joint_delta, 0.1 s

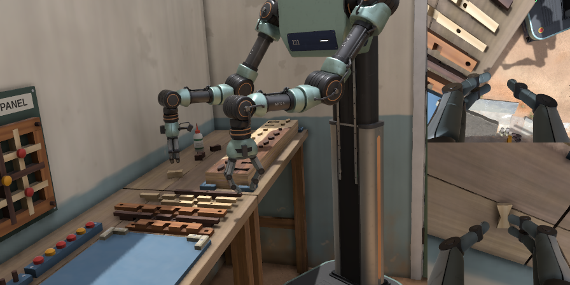R joints 22 16 73 12 -95 -63, 529 -369 79, -1 -4 -100, 53 85 -4, 31, tips 0 -25 145, 12 24 147, -12 24 147. L joints 33 -10 60 -9 -93 -20, 587 149 96, 1 0 -100, -91 42 0, 27, tips 0 23 145, 12 -21 146, -12 -21 147. Torso joints 863. Base. Camera 1334 1134 534, -54 -81 -23, -82 57 -9

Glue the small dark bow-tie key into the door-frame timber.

R524494456513519533501t500500500i500500500m500500500 L499500503500499500501t500501501i500500500m500500500 B500500500
